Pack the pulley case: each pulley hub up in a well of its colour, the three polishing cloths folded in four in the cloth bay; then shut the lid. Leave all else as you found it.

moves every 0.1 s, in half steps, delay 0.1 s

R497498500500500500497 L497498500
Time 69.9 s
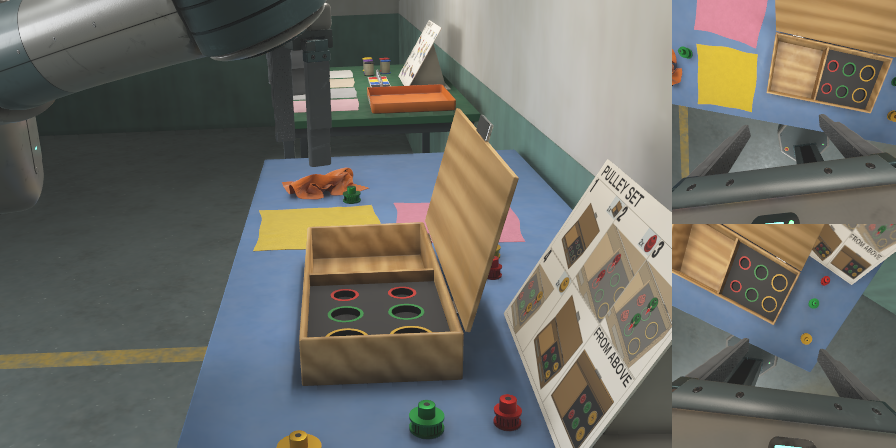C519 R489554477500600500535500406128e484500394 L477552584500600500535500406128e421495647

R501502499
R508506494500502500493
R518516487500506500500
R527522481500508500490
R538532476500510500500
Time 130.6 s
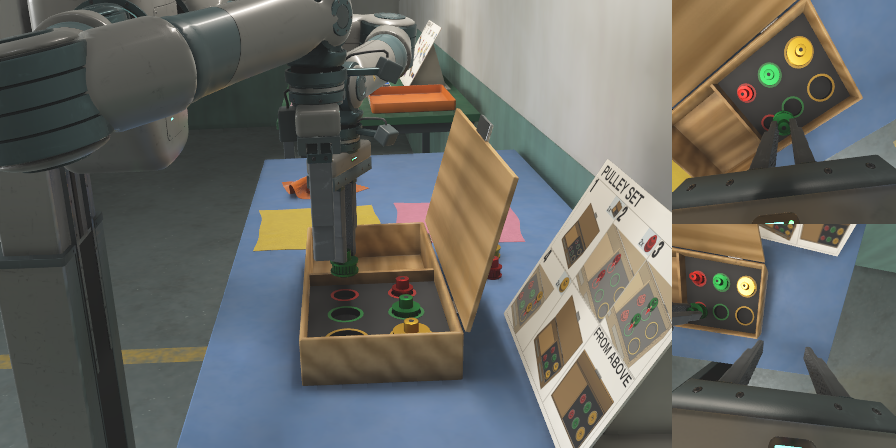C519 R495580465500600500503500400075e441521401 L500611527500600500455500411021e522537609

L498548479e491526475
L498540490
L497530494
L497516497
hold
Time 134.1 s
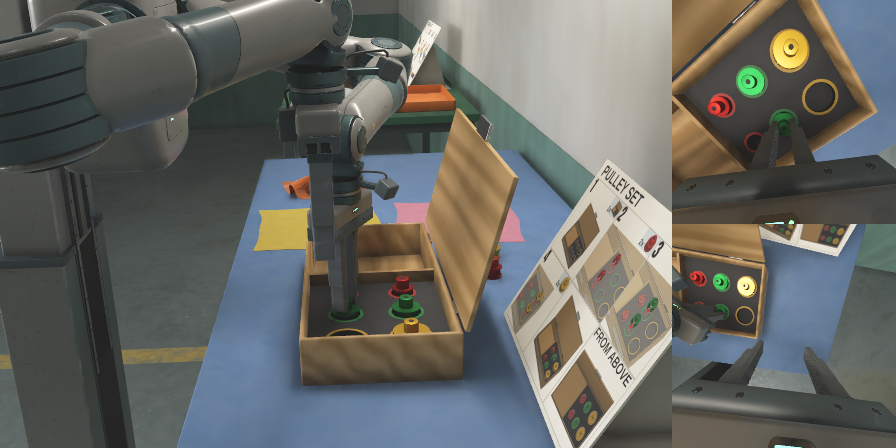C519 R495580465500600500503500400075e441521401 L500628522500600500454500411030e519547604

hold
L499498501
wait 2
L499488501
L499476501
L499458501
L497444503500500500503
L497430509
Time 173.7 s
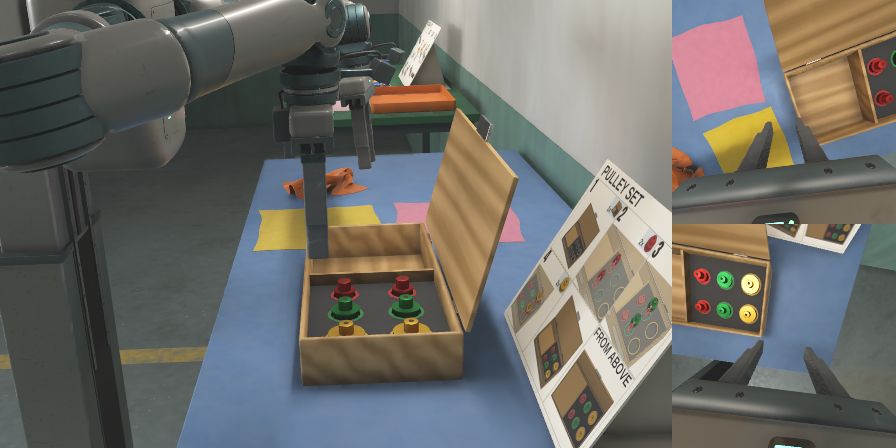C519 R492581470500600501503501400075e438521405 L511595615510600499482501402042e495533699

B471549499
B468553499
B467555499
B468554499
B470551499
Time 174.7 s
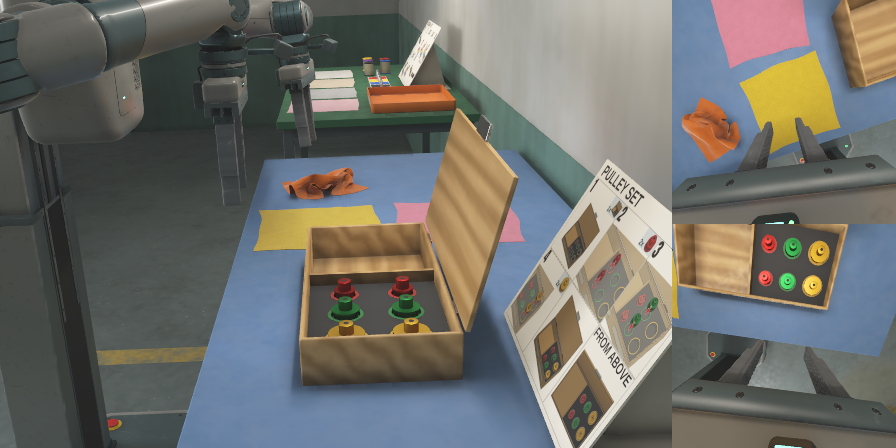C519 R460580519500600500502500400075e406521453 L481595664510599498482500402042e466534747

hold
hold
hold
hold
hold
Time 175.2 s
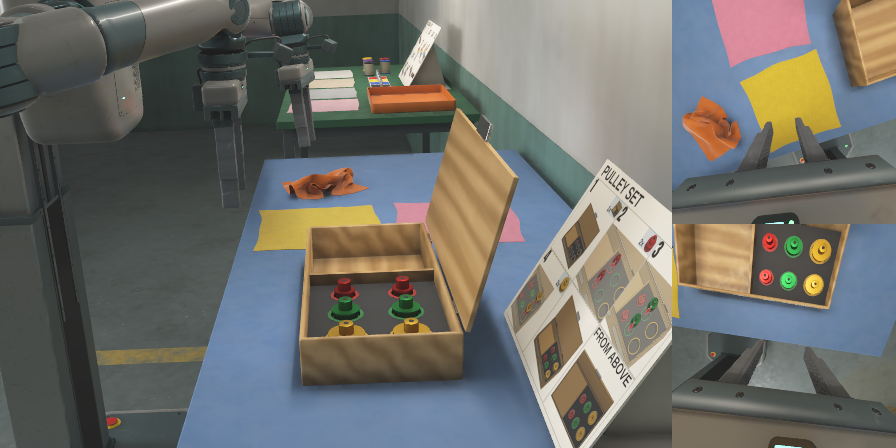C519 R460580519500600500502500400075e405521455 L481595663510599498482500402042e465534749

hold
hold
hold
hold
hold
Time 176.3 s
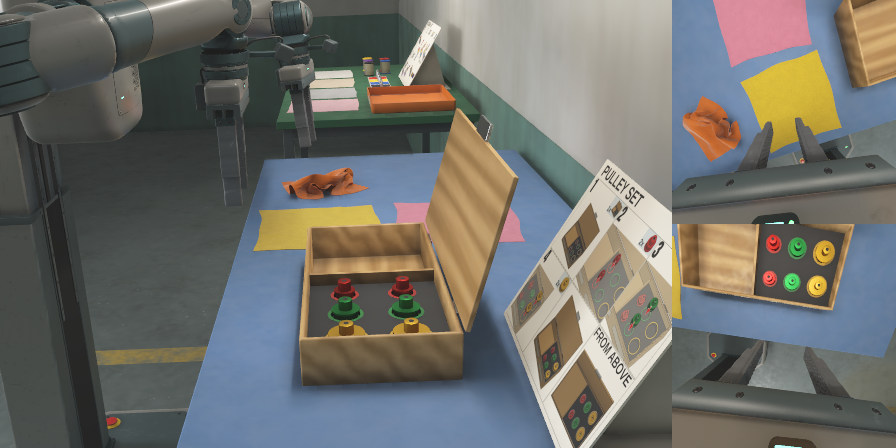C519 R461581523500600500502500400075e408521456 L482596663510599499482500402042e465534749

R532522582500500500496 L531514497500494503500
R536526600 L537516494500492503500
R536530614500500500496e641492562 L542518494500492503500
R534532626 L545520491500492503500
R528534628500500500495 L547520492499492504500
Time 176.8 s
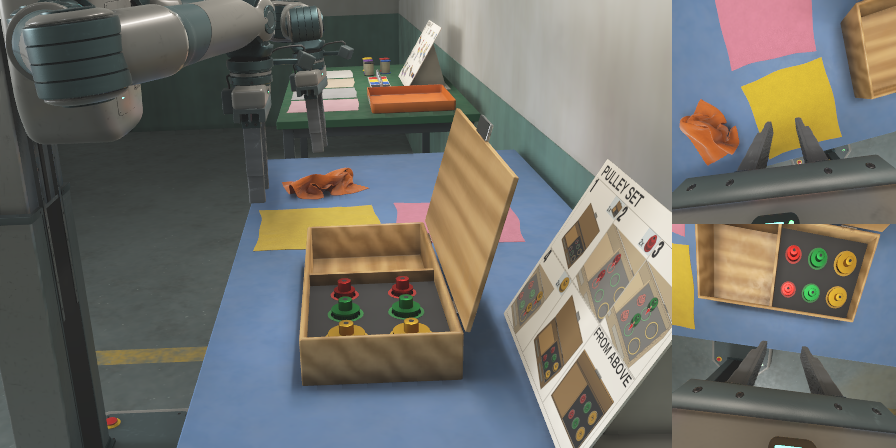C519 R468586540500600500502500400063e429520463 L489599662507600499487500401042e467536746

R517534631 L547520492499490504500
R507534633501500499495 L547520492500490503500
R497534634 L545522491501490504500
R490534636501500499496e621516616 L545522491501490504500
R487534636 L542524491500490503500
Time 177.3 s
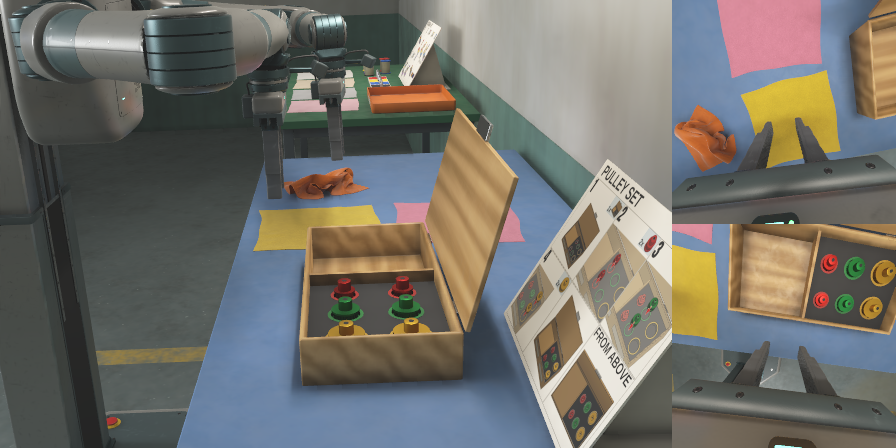C519 R471593566500600499502499400048e456521481 L498603660504600500494500400042e469538742

R487534636500500500495 L540526491500492503500
R486534637 L535528493500492503500
R484536636 L532530493500492503500
R480536635 L530534493500492503500
R479538633503500500500e564536641 L525536494500492503500
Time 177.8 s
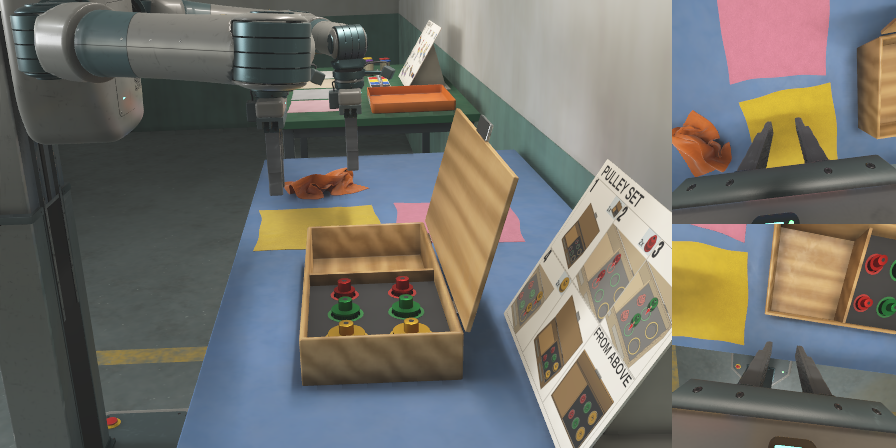C519 R469601593500600499502499400044e478526507 L506609659501600500499500400042e472541737

R476538633e554534645 L523538494
R474538632 L518540493
R474538632 L514544494
R472538632 L510546496
R472540632 L507548496
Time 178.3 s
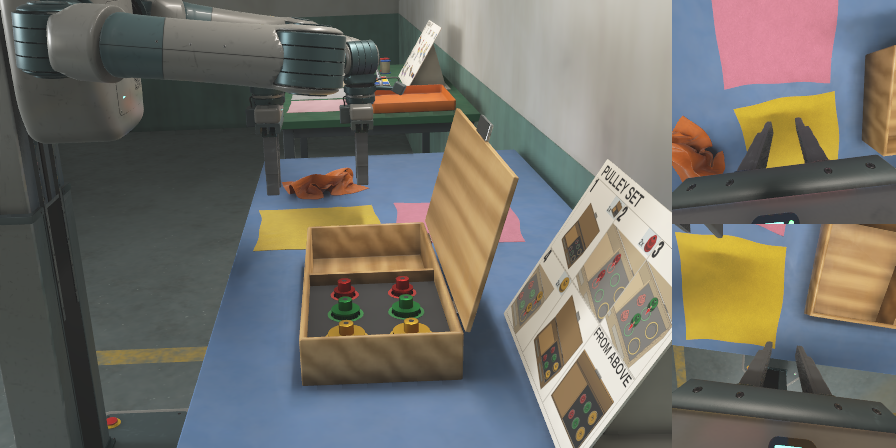C519 R465609619500600499502499400044e489533536 L511617657499600500502500400042e473545734

R472540632 L504550496e501524487
R473542628 L501552496e500526489
R476546622 L501552496e498526490
R478558605 L499554496e497528492
R481572585 L496554496
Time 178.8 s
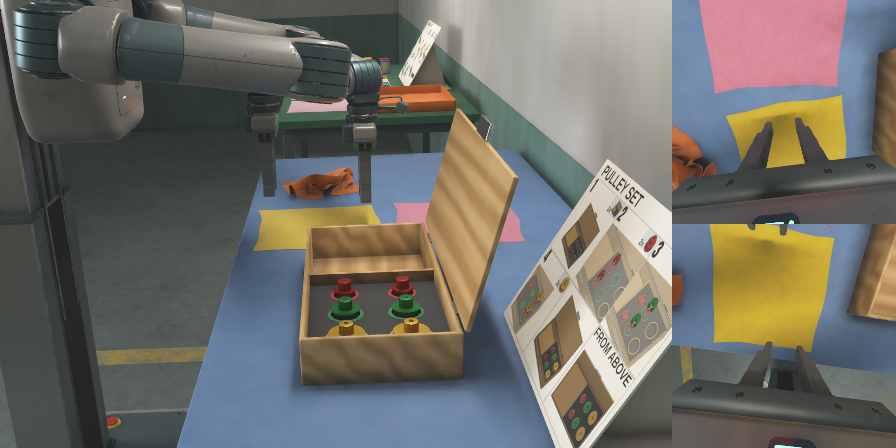C519 R460617644499600499502499400044e491541564 L512628657500600500502500400042e473550732

R486584557 L499548496
R492586531 L499542496
R496580516 L499534496
R499568507 L497528497
R499552504 L497520497
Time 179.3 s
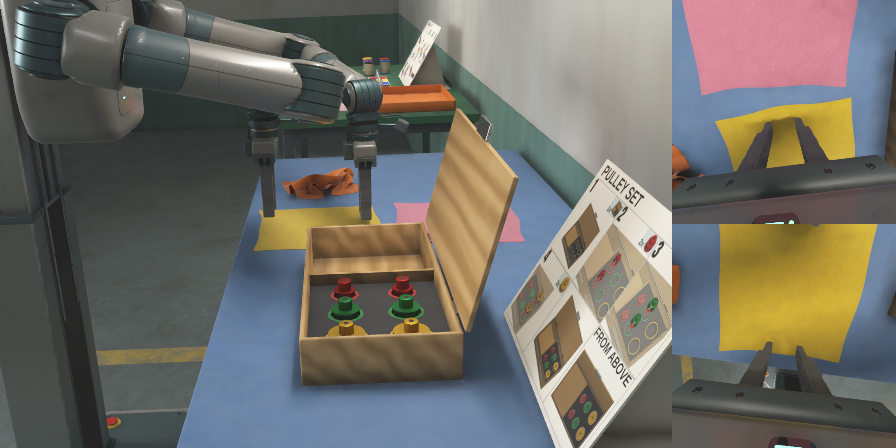C519 R458635654500600499502499400044e487553576 L512637657500600500502500400042e472556730

R499536501 L499514499
R497520500
hold
L497500497
R499500499
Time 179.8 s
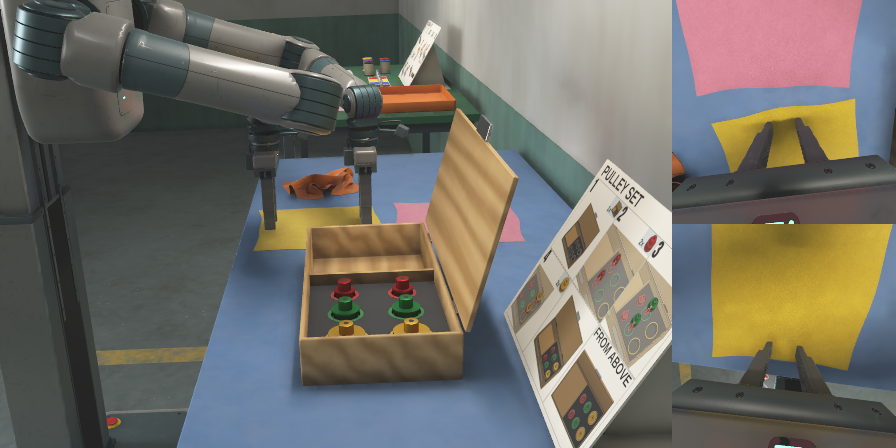C519 R458639654500600500502500400044e486556576 L512639657500600500502500400042e472557730

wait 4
L499498496
R499498496
hold
hold
hold
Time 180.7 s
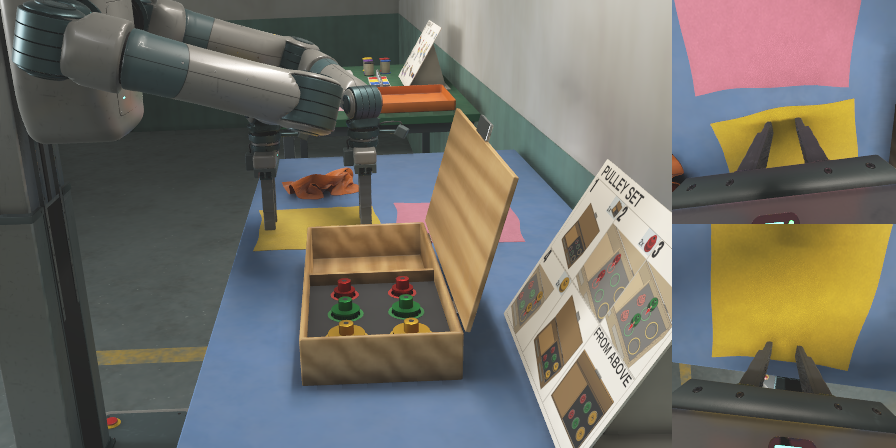C519 R458640654500600500502500400044e486556576 L512640656500600500502500400042e472557730

hold
R499500499
R499502499 L499500499
R499504499 L499504499
R499506499 L499506499
R499506499 L497506497
R499506499 L497506497
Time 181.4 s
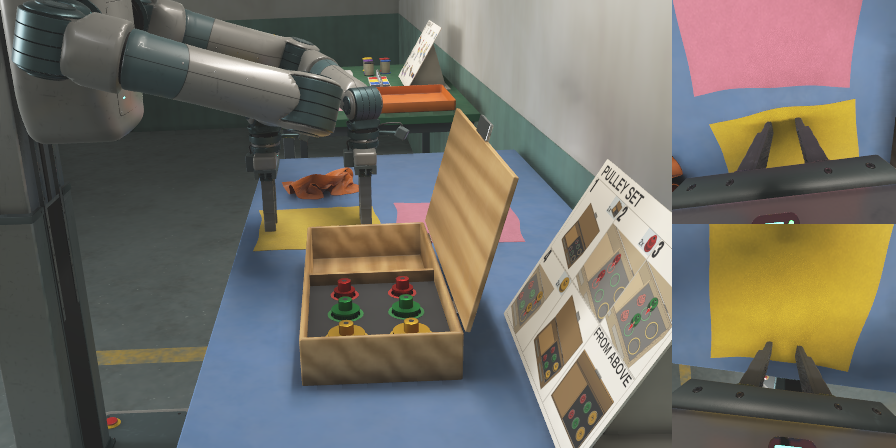C519 R459640654500600500502500400044e486557576 L512641656500600500502500400042e472557730

R499506499 L499506499
R499506499 L499506499
R499506499 L499506499
hold
R499506499500500500494 L499506499500500500496
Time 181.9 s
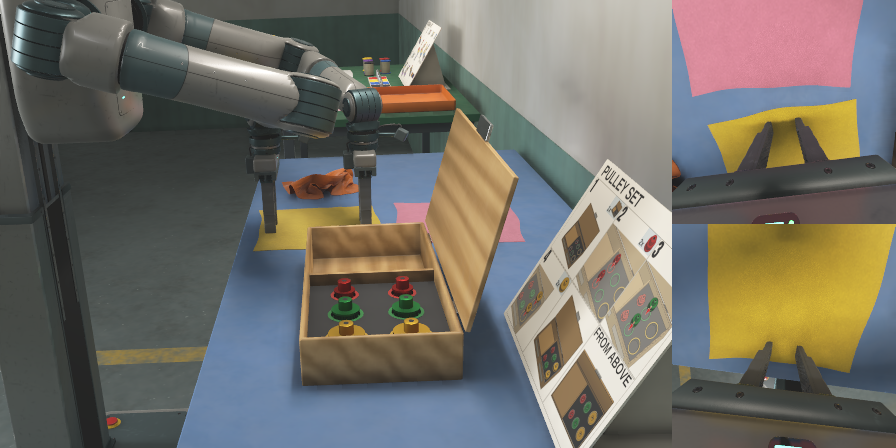C519 R459641654500600500502500400044e486557576 L512641656500600500502500400042e472558729

R499504499 L499504499
hold
hold
R497504497500500500495 L499504499500500500494
hold
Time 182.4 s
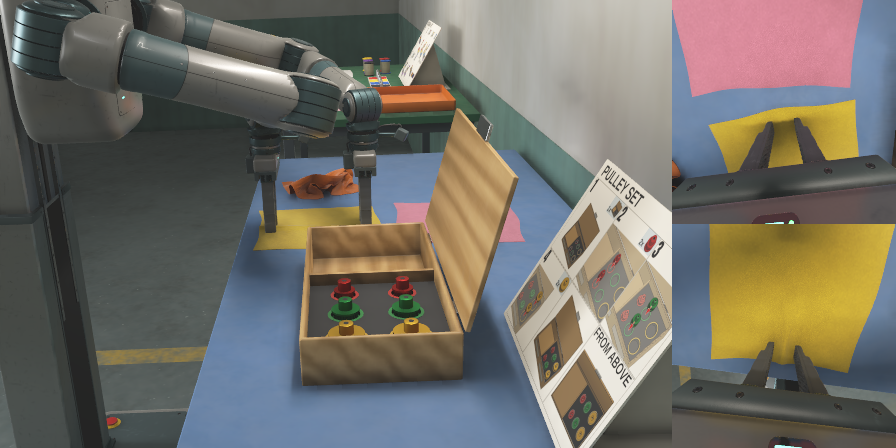C519 R458641654500600500502500400033e486558576 L512641656500600500502500400032e472558729

R497502497
L499502499
R497502497500500500494 L499502499500500500495
R497504497
hold
L499504499
R499502496500500500495 L499504499500500500494
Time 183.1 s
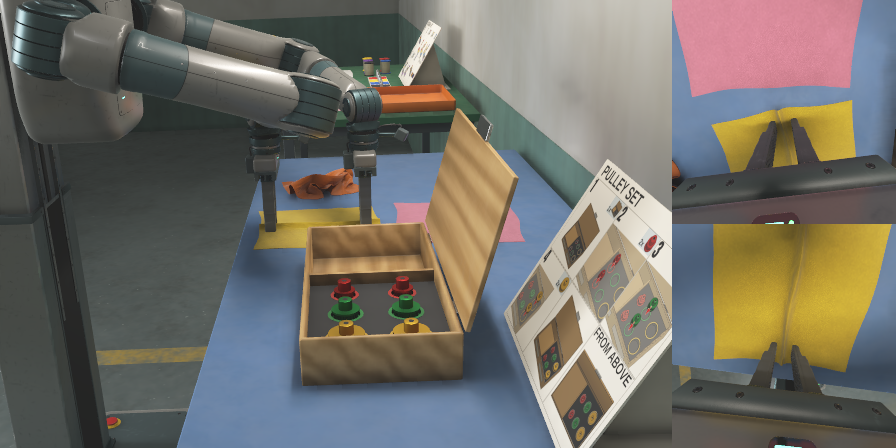C519 R458641654500600500502500400027e486558576 L512641656500600500502500400028e472558729

hold
R499504499
hold
R499504499500500500495 L497502500500500500495
L497504500
hold
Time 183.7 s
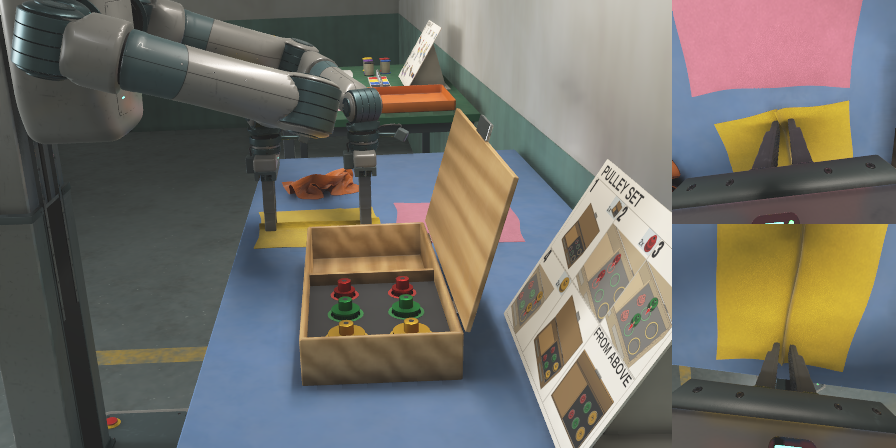C519 R458641654500600500502500400017e486558576 L512641656500600500502500400017e472558729

hold
R499502496500500497494 L499504499500500500495
hold
R499504496
R497504497500500500500
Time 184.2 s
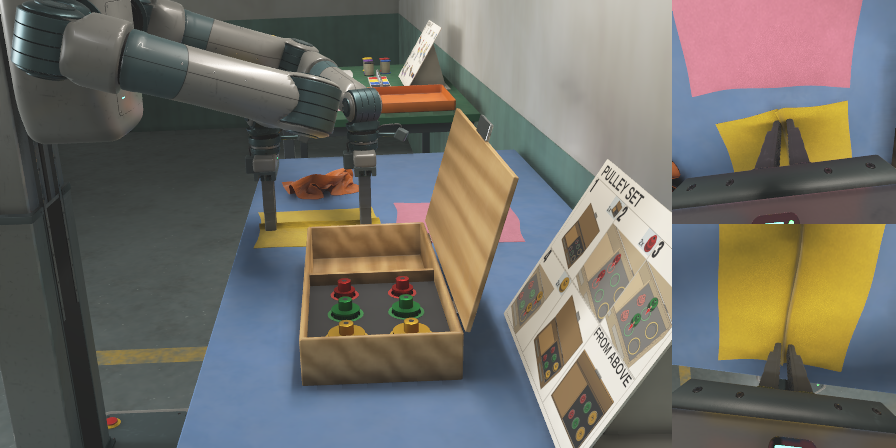C519 R458641654500600500502500400012e486557576 L512641656500600500502500400012e472558729

R497504497500500500494 L499504499500500500494
R497504497500500500494 L497504500500500500494
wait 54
R500500497 L499498499
R499496496 L499494499
R500488497 L499486499500500500495
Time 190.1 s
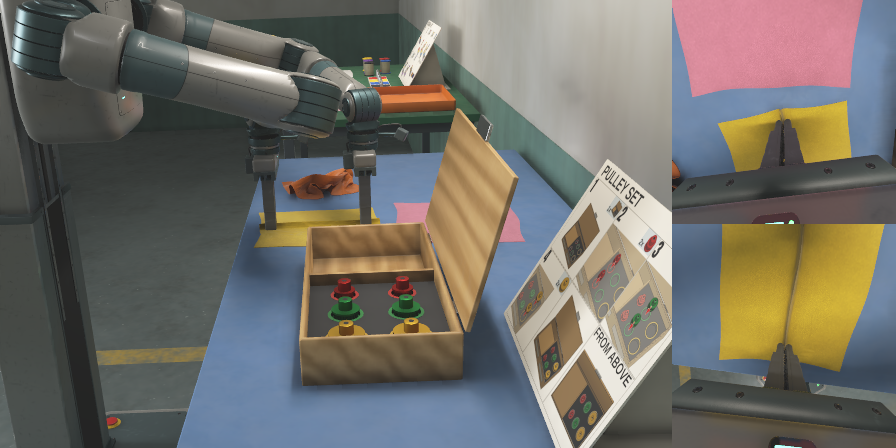C519 R458641654500600500502500400003e486557576 L512641656500600500502500400003e472558730

R499478499 L499476499
R497468500 L497466500
R496460501 L496460501
R496454507 L497454506
R497450511 L497450511
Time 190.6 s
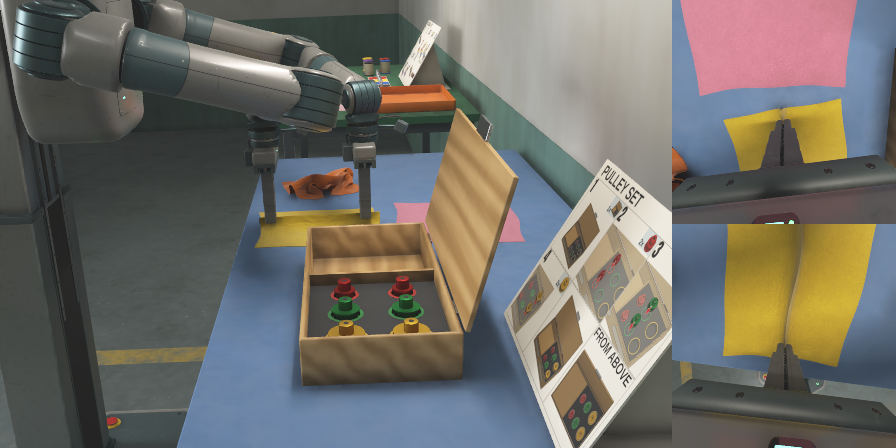C519 R458636655500600500502500400003e487555576 L512636656500600500502500400002e472556731

R499448518 L499448518
R497448523 L499448524501500501500
R497448525 L497448525
R497448525 L497448525
R497448525 L499446527
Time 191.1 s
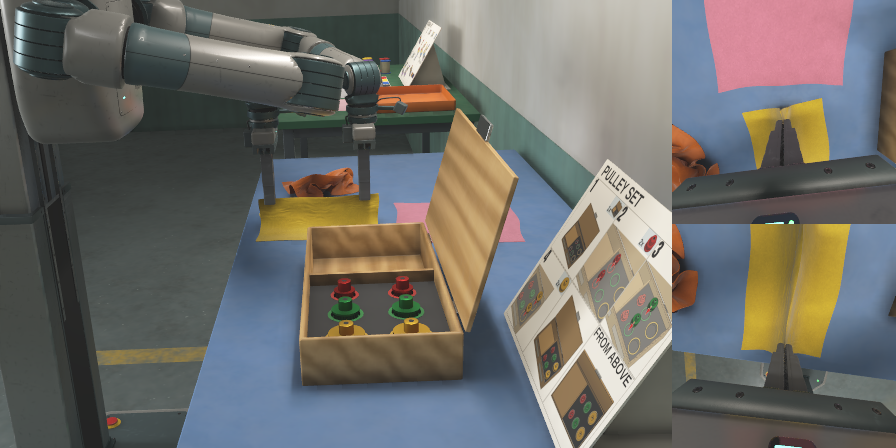C519 R458627659500600500502500400003e488549580 L512626660500600500502500400002e471551734

R496448527 L499448527
R497448528 L497448525e493466524
R497450525 L497448528
R499454524 L496452524
R499458521 L497458520
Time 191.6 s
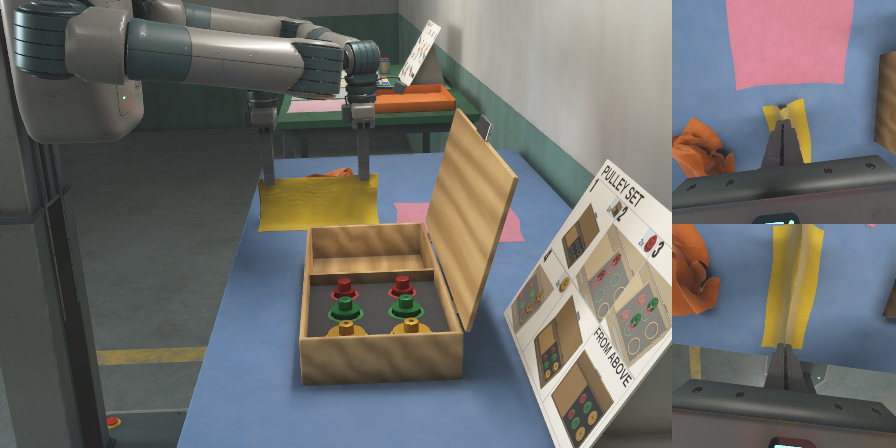C519 R458617664500600500502500400003e488543585 L512617666500600500502500400002e470545739

R497466517 L499464516
R496472513 L499472513
R497478509 L499478510
R497484506 L497484506
hold
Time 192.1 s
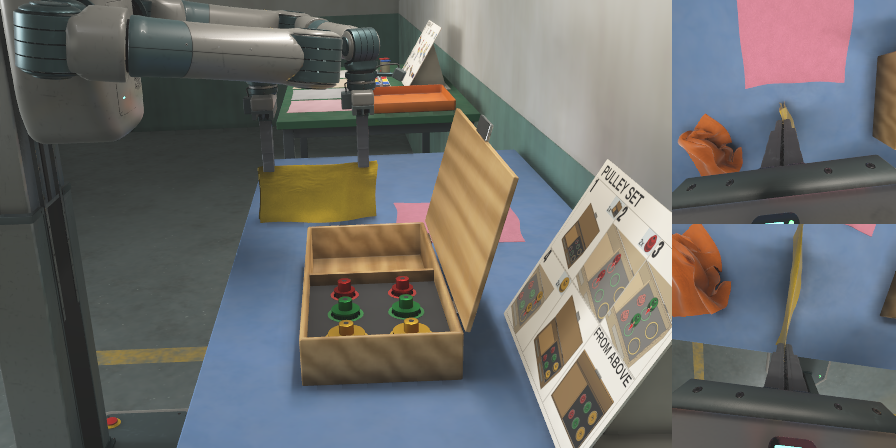C519 R458611668500600500502500400003e487539588 L512611669500600500502500400002e469541742

L497494500
R499496499 L499496499
hold
hold
hold
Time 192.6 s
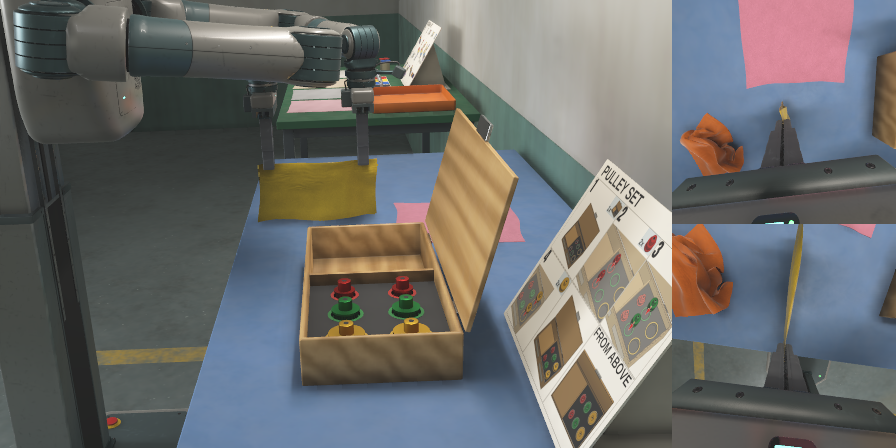C519 R458610668500600500502500400003e487538589 L512610670500600500502500400002e468541743

hold
hold
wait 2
R499502496 L499502496
R499506493 L499506493
R497512489 L498510490
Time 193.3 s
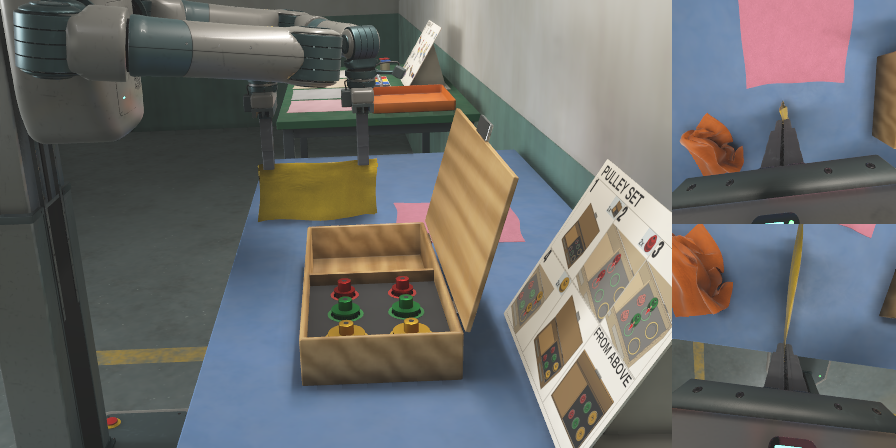C519 R458610668500600500502500400003e487539589 L512610670500600500502500400002e469541742

R498516484 L498514484
R497522480 L498520482
R498526476 L498524476
R498530470 L498530470
R498532465 L498532465
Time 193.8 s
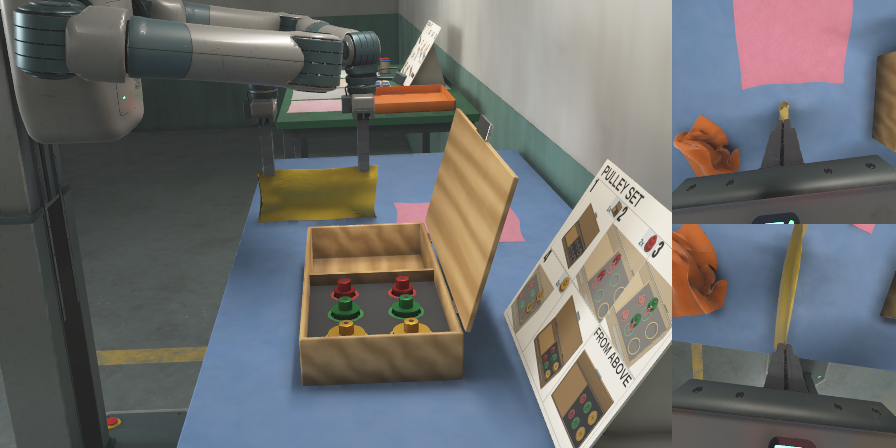C519 R458614665500600500502500400003e488541586 L512613667500600500502500400002e470543740

R500532460 L497534460
R498534459 L500534458
R500532458 L500532458
R500532458 L500532458
R497534458 L498532456
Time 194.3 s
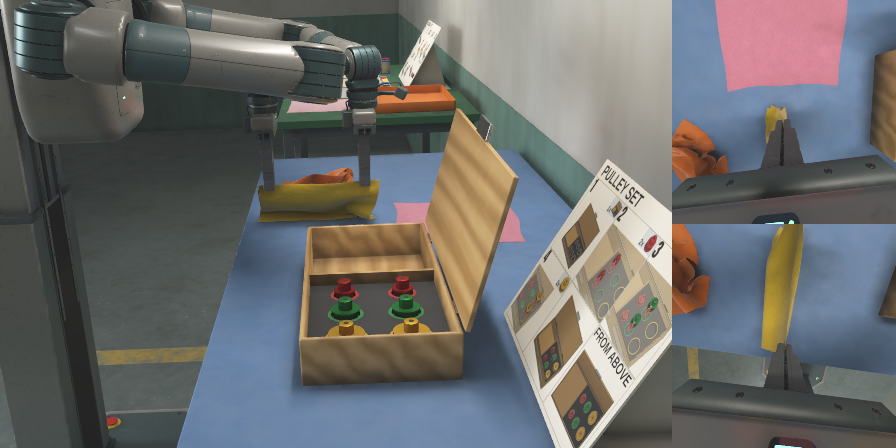C519 R459621658500600500502500400003e489545580 L512620660500600500502500400002e472547735

R498534456 L500532458
R497534458 L500532458
R498532456 L498534459e514518463
R500534458 L498534456
R500532458 L500534458
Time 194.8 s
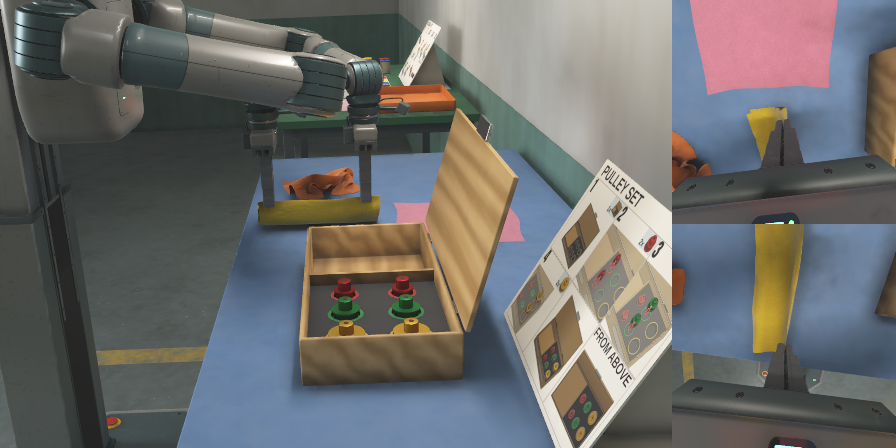C519 R459627650501600500502500400003e489549572 L512627652499600500502500400002e475552728

R498534459 L498532456
R498534456 L498532459
R497534458 L500532458
R500532458 L498532459
R500528460 L500528460
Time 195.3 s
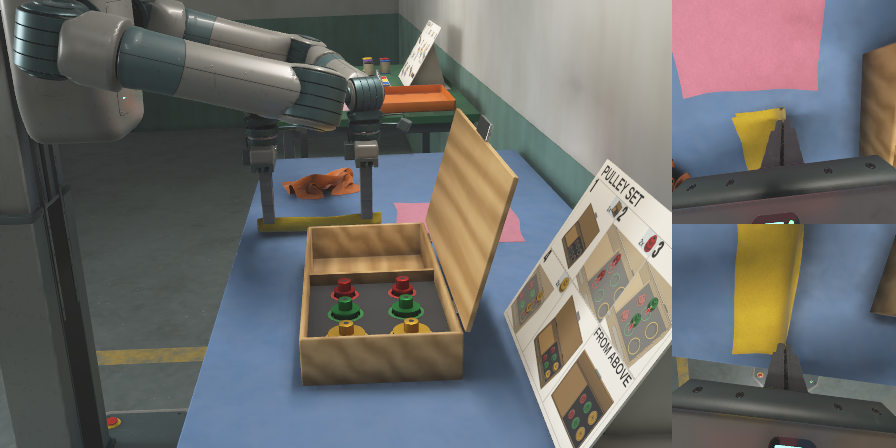C519 R459635641500600500502500400003e488553563 L512635643499600500502500400002e478557719

R498522465 L498522465
R497516469 L498516467
R497512475 L497512475
R500508480 L498508482
R500504486 L500504486
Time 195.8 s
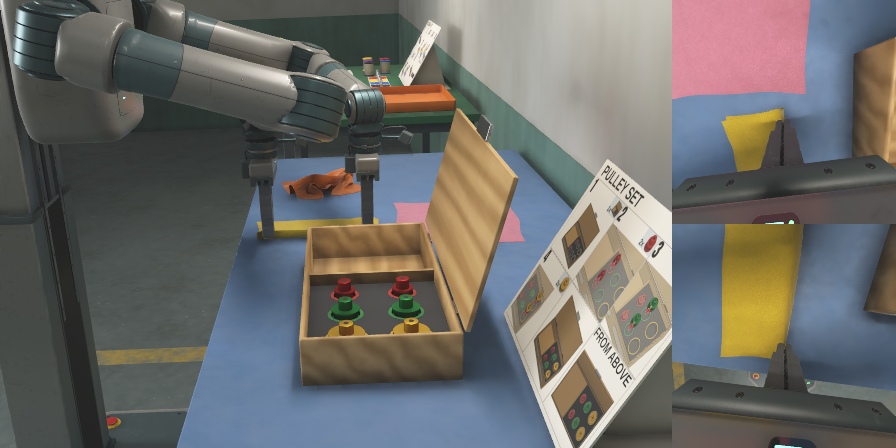C519 R459639635500600500502500400003e488555558 L512639637500600500502500400002e478559714

hold
L499500496
hold
hold
hold
R497498497500500500526 L499498499500500500526
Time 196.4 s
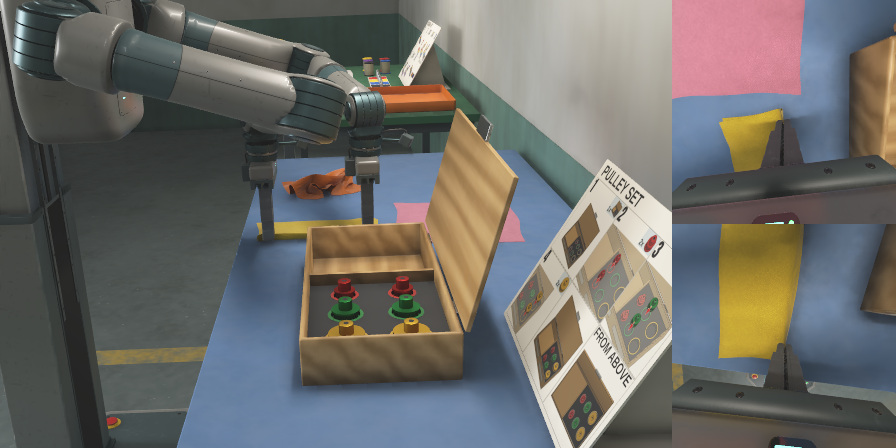C519 R459640634500600500502500400003e488555556 L512639635500600500502500400002e479560712

hold
hold
hold
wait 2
R499488499 L497488500
R500476497 L497476500
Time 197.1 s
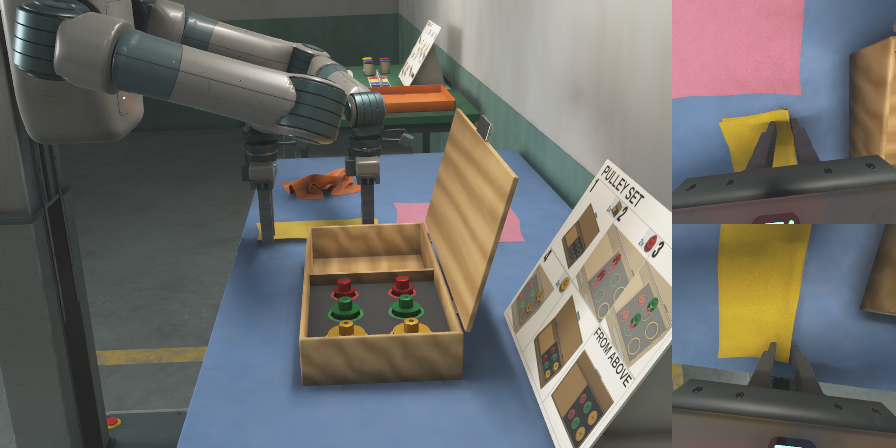C519 R459640634500600500502500400029e488555556 L512639635500600500502500400028e479560712

R499460496 L497458500
R499448493500498500500 L497446503499502499500
R501446490500492500500 L494444511499508499500
R504450487500484500503 L492450523500516497503e500466528
R510462484500472497500 L485462538500528497500
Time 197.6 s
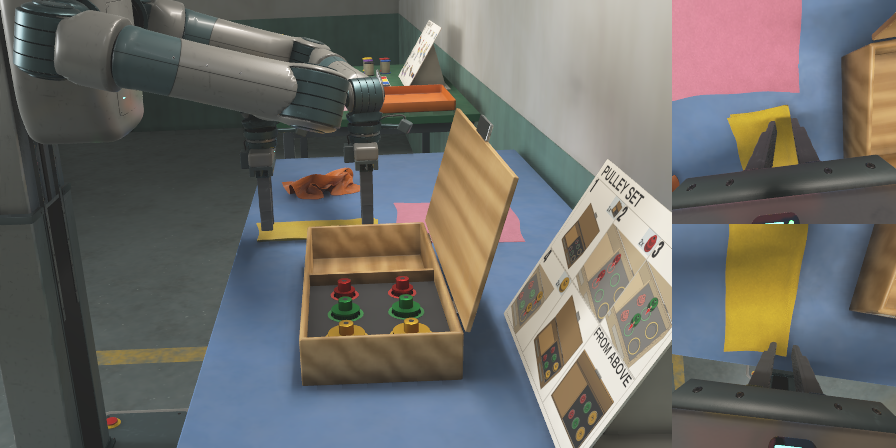C519 R459632632500600500504500400030e489551555 L512631636500600500500500400028e479556714

R513474481501462496500 L481474551499538496503
R517482480503456494500 L479482561499544496500
R517486480503452494505 L477486567499548496500
R517486480503452494500 L477486567499548496500
R517486480501452496500 L477486567499548496505
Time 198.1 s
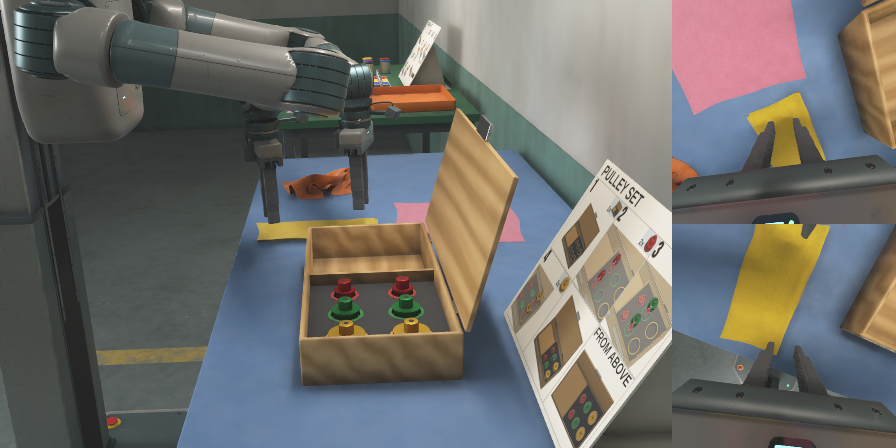C519 R462627629503600502530501405037e490544551 L509627647503600498474499404034e476551725

R517486480501452496500 L475486565497548494500
R518486479503452497504 L477486567497548494500
R518486479504452496500 L477486567499548496500
R517488480503452494500 L475486565499548496504e458476568
R518488481503452494500 L475488562499550496500e460476561
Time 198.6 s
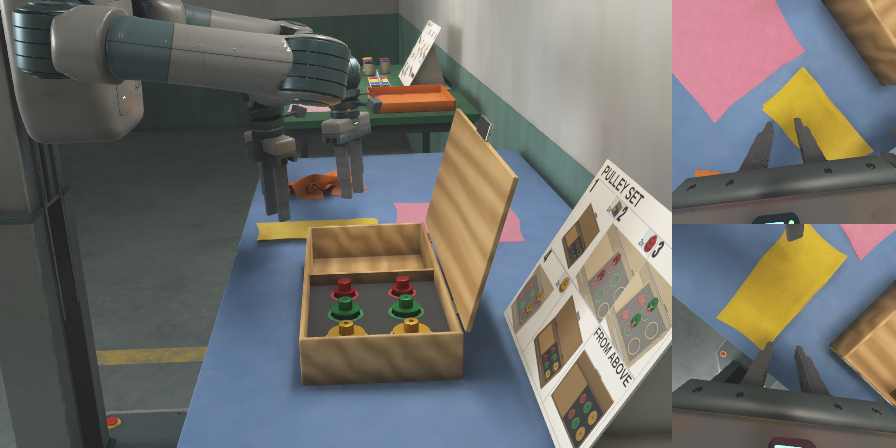C519 R466625625505600505559501420041e490538545 L504624660506600495444499417043e469548740

R518488484503450494503 L474488555499550496500
R524492493503450497500 L471494541499548496500
R527498501503452497500 L468498524497548497500
R533504512503452497500 L466504503497548497500
R536508521503452497500 L463506489499548499500
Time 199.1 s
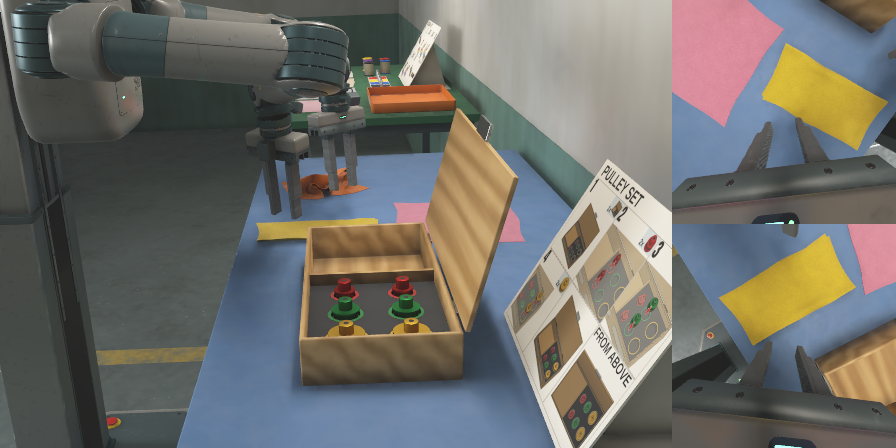C519 R471623624505600509583501444044e490533540 L499623669506599491420500440043e461544751

R540508528503452497500 L460508478499548499500
R540508531504452499500 L459510474499548499500
R540510531504452499500 L459510474497548500500
R540510531504452499500 L459510474497548500500
R536510527504456499500 L462510476497544500500
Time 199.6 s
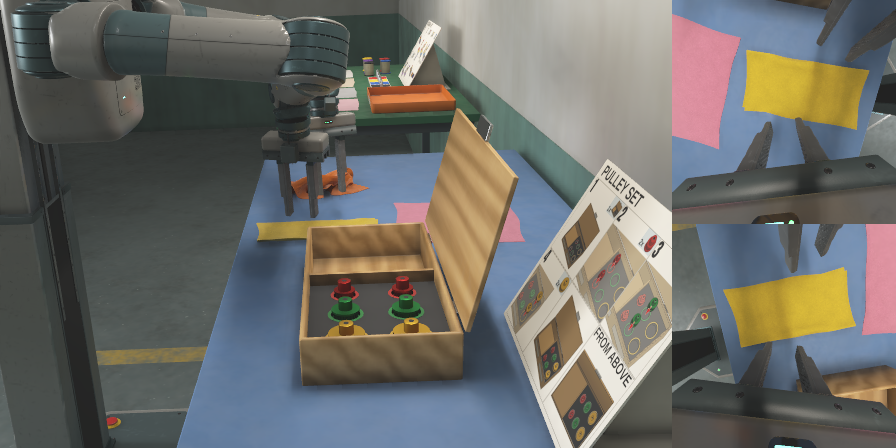C519 R479626629502599512596501474044e490532542 L492625666504599488405500470043e460545752

R531508522503460497500 L466508478499538499500
R524506518501468499500 L472506480499532499500e507500493
R520504517501474499500 L477504483499526499500
R514502511501482499500 L483502489499520499500
R510502507501486499500 L487502493500514500500
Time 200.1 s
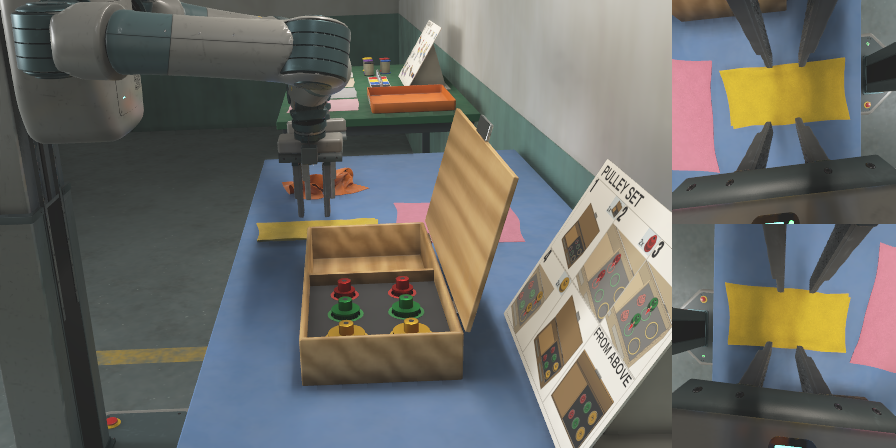C519 R485627634500599513600501498044e491532545 L486627662501599486400500493043e461546751

R506500503 L491500494
hold
hold
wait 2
R499506501 L497506497
R499516501 L499516496
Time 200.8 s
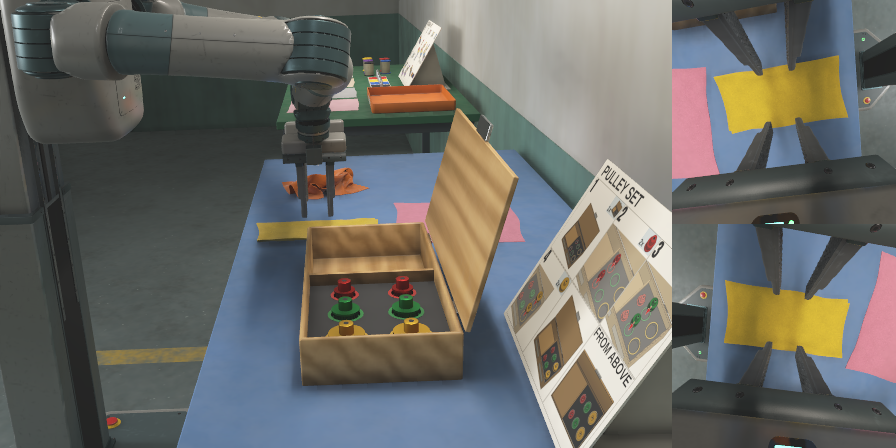C519 R486628635500599514600500502044e491532546 L485628661501599486400500498043e461546750

R499530504 L497528494
R499540507 L497538492
R499544507 L497544492
R497542509 L497544492
R499534507 L496536493
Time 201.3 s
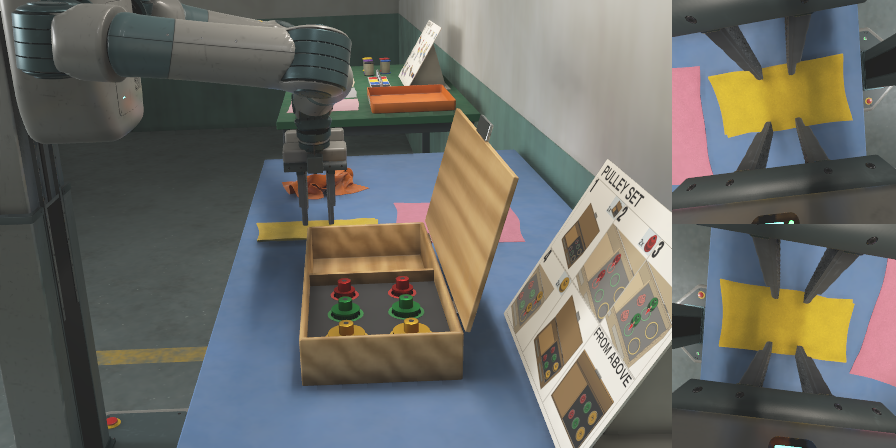C519 R486633636500599514600500502044e491536548 L485633660501599486400500498043e461549749

R499526504 L496526493
R499516501
hold
hold
hold
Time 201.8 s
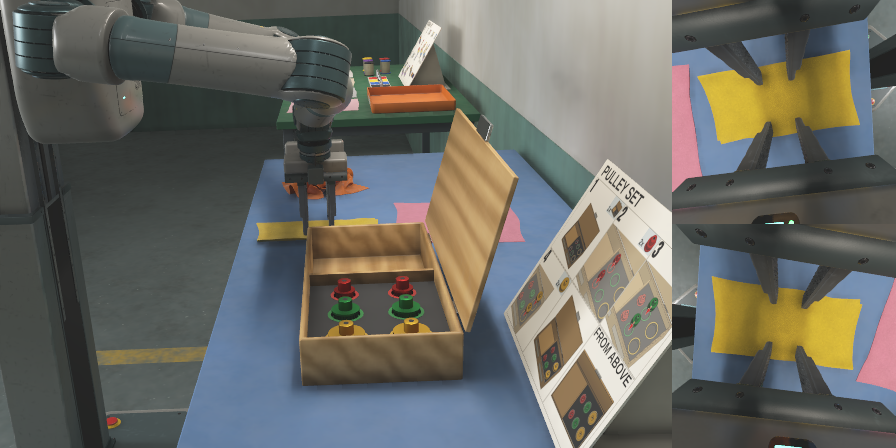C519 R486639637500599514600500502044e490540549 L485639660501599486400500498043e461553748

hold
R499500499 L499500499
R499502499 L499502499
R499504499 L499504499
R497506500 L497506497
R497506500 L497506497
R497506500 L497508497
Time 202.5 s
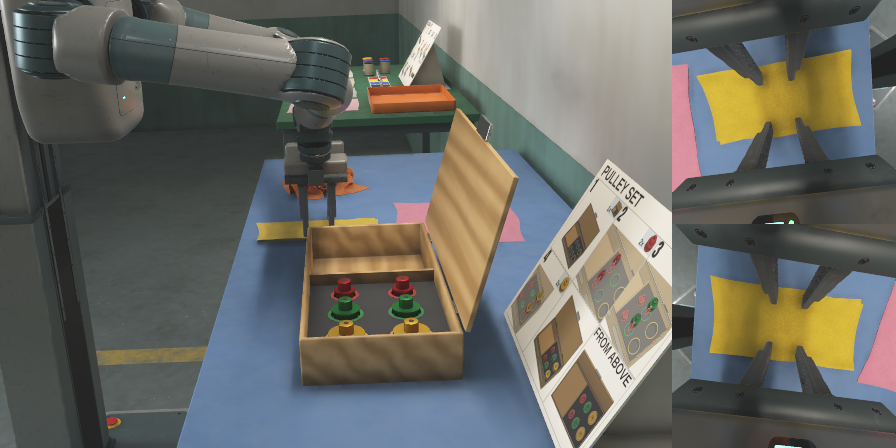C519 R486639637500599514600500502044e490540549 L485639660501599486400500498043e461553748

R499506499 L499508496
R499506499 L499508496
R499506499500500500490 L499506499500500500490
R497506500500500500490 L499506499500500500490
R497508500500500500490
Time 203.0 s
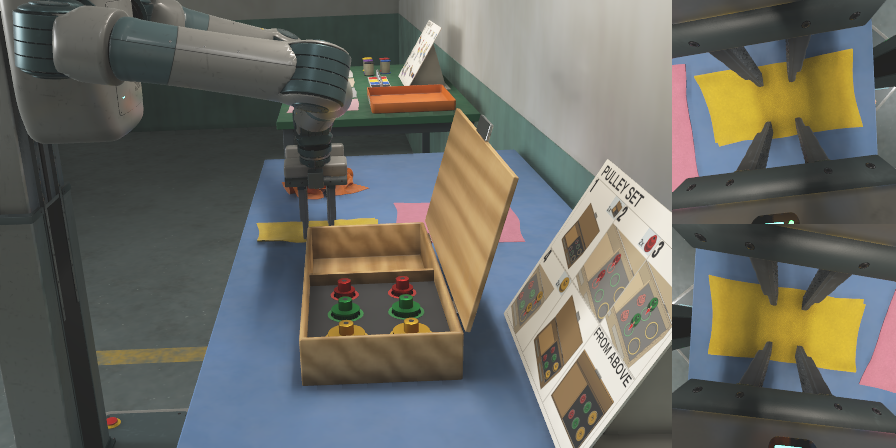C519 R486641637500599514600500502044e490541550 L485641659501599486400500498035e461554747

L499504499500500500503
R499506499501500501493 L499504499500500500494
R499504499
hold
R499504499500500500500
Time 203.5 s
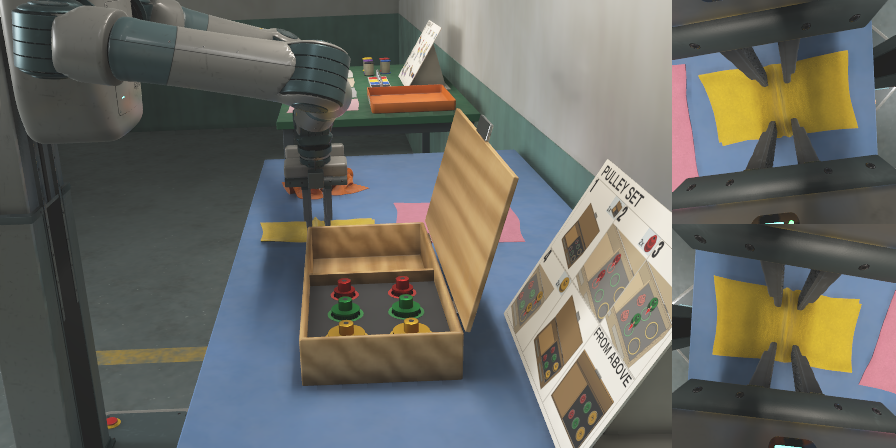C519 R486641637500599514600500502028e490541550 L485641659501599486400500498027e461554747

R499504499500500500490 L499504499500500500490
R499504499500500500490 L499504499500500500490
R497504497500500500503 L497504500500500500503
hold
R497504497500500500494 L497504500500500500490
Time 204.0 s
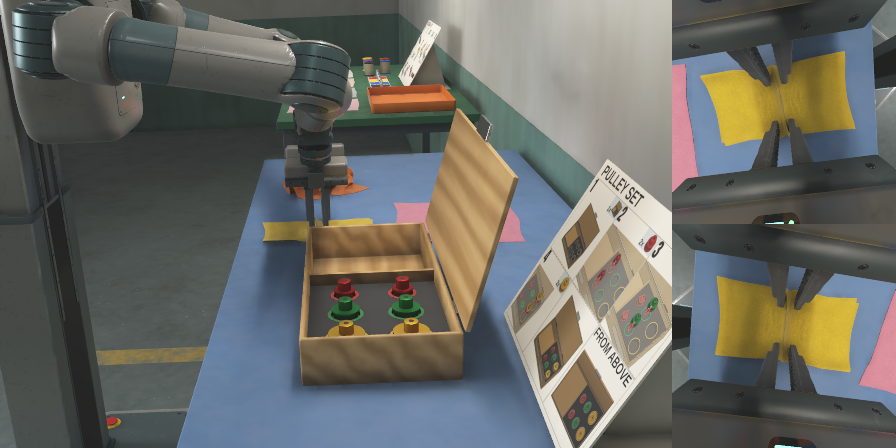C519 R486641638500599514600500502018e490541550 L485641659501599486400500498021e461554747

L497506500500500500490
hold
L497504500
R497504497500500500494 L497504500500500500494
R497506497500500500494 L497504500500500500494
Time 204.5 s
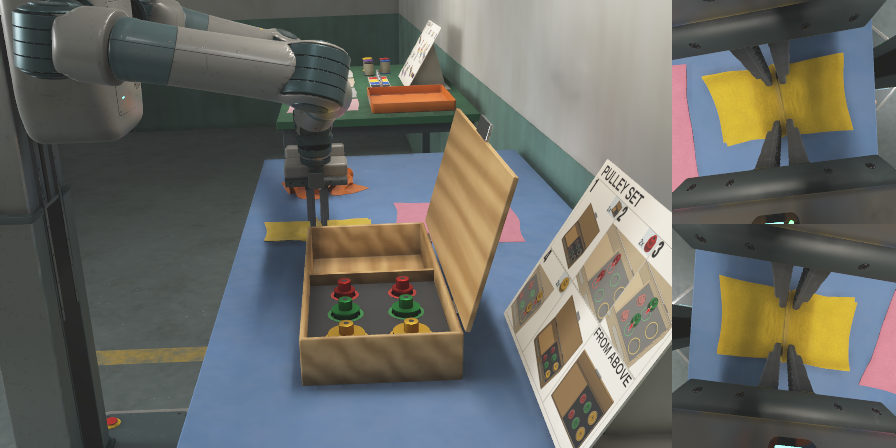C519 R486641638500599514600500502013e490541550 L485641659501599486400500498011e461554747

R497504497500500500495
hold
hold
R497506497 L497506500501500501490
hold
